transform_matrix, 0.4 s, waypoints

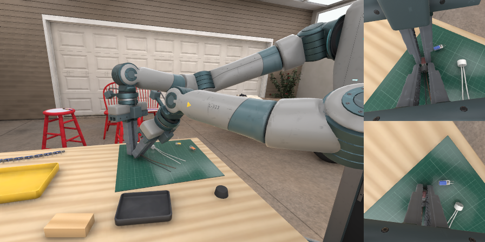R 714 -369 15, -3 5 -100, -82 -57 0, 8. L 695 -341 18, 37 -54 -76, -82 -57 0, 16. Camera 769 230 282, -36 -90 -26, -93 36 3
right matrix: 0.564 -0.825 -0.033 0.714 -0.823 -0.565 0.052 -0.369 -0.062 -0.002 -0.998 0.015; gripper: 0.008
left matrix: 0.429 -0.825 0.368 0.695 -0.621 -0.565 -0.543 -0.341 0.656 0.004 -0.755 0.018; gripper: 0.016

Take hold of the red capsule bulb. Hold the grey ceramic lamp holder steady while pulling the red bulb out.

right matrix: 0.563 -0.826 -0.029 0.723 -0.824 -0.564 0.046 -0.382 -0.054 -0.002 -0.999 0.015; gripper: 0.000
left matrix: 0.431 -0.825 0.366 0.694 -0.623 -0.565 -0.540 -0.340 0.653 0.004 -0.757 0.017; gripper: 0.000
